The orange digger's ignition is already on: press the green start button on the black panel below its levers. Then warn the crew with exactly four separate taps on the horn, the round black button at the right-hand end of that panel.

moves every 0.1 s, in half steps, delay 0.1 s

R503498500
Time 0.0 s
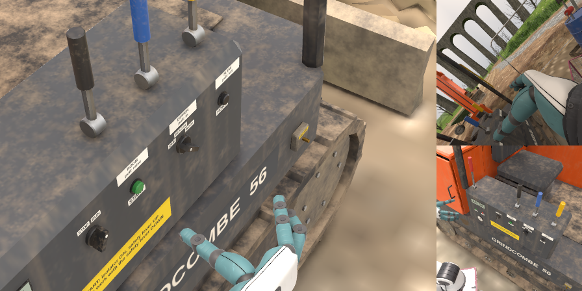C547 R499667370465515592594502535096t515488623i521606624m504606625r487607622e528726253

Rt507504501i500503499m500501500
Rt537527501i501509496m500509499r500504499
R503498503t557557487i503525486m500522495r499513495
Rt548580466i505530479m500538483r497528485
Rt508585454i504526478m500534480r496530480
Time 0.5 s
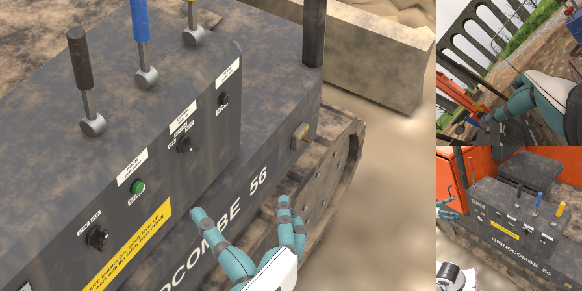C547 R499667370465515592594502535093t541504625i522611622m504613625r487610621e528726252

Rt485558465m501520484
Rt480528484i501505495m501508492r498509492
Rt490508497i501503497m500501499
Rt496496507i502494505m500470520r500488510
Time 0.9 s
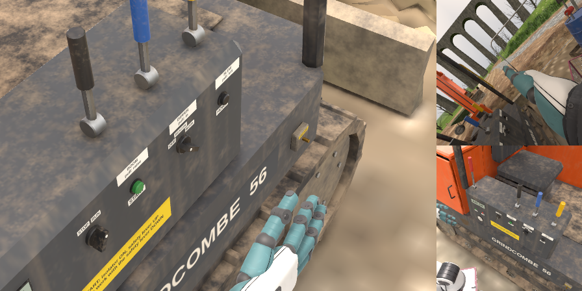C547 R499667370465515592594502535031t563599577i526639602m505652603r483643600e528726253

Rt490489513i502483513m500415517r503443522
Rt482484515i502475517m501395473r506403495
Rt474484511m501428443r506415452
Rt478491504i501491505m501476449r502458440
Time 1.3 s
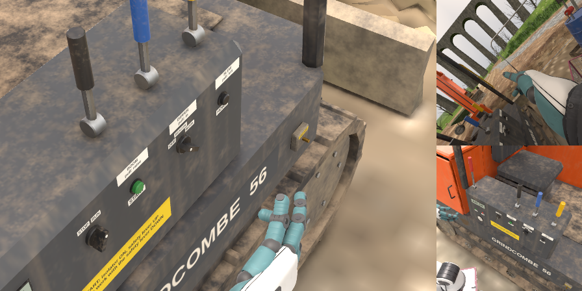C547 R499667370465515592594502535000t555587590i528623615m505563616r488579619e528726253

Rt487494500i500496502
Ri500496502m500501493r501501489
Rm500501497r500501497
R500500513500498497500t500497500
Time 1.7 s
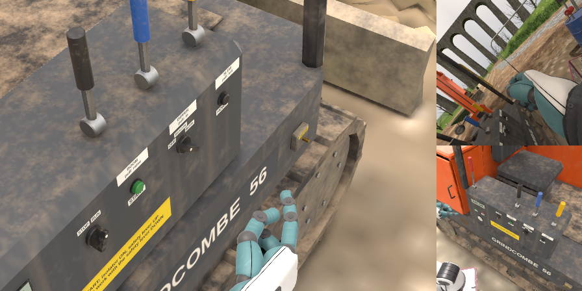C547 R499667370465515592594502535000t533582594i529612621m506540565r490537560e528726253

R496506530499494494500t500498500i500499500
R492512555499490492500
R487516577500486487500t500499500
R485522593501484483500
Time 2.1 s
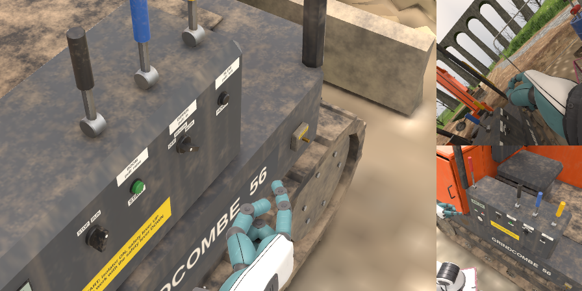C547 R498669376462516591592499539000t533579594i529610622m506540564r490538559e529723254

R483526604502480478500
R485526606503476477500
R486526607503474477500
R489528604505474478500
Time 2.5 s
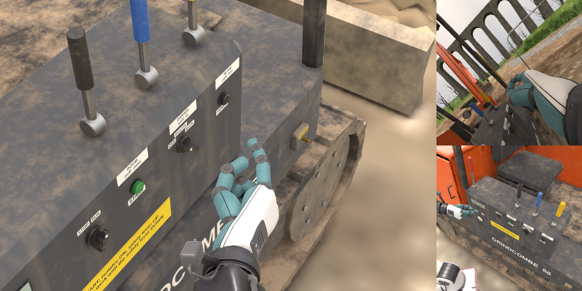C547 R493674397452522585585485551000t533578594i529610622m506540564r490538559e528711260

R490530602506472477500e482436552
R492530596507470475500e482434557
R496528589509472476500
R499530581509472476500
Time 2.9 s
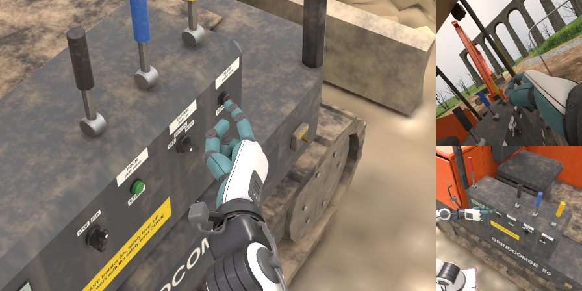C547 R490681418440529575569470566000t533578594i529610622m506540564r490538559e526697270

R498534576509470476500
R499534566510470478500
R499538558512472479500
R502542552512470479500
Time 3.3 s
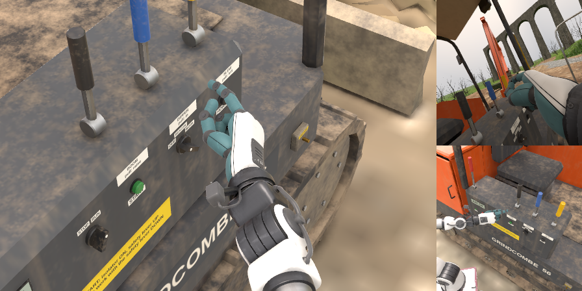C547 R488688433432535564547455576000t533578594i529610622m506540564r490538559e531681286

R501544547511470480500
R502548540511470480500
R501550534512470482500e522454597
R503552528514468483500e518460599
